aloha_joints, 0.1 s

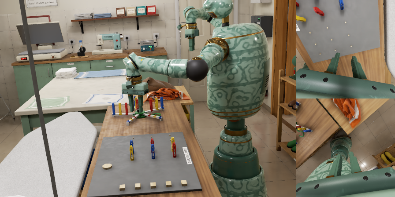R joints 131 45 -91 130 -92 113 -132, 299 -159 328, 0 0 -100, 0 -100 0, 21. L joints 124 99 -115 107 124 -115 -44, 328 543 156, 0 0 -100, 100 -1 0, 33. Torso joints 369. Base. Camera -371 1798 598, 44 -86 -27, -90 -44 -7
[2.157, 1.736, -2.005, 1.865, 2.171, -2.007, -0.773, 0.30, 2.293, 0.790, -1.596, 2.267, -1.607, 1.968, -2.302, 0.19, 0.369, 0.000, 0.000, 0.000]

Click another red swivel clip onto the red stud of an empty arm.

[2.155, 1.884, -1.942, 1.830, 2.178, -2.114, -0.708, 0.30, 2.294, 0.790, -1.596, 2.268, -1.607, 1.969, -2.302, 0.19, 0.369, 0.000, 0.000, 0.000]
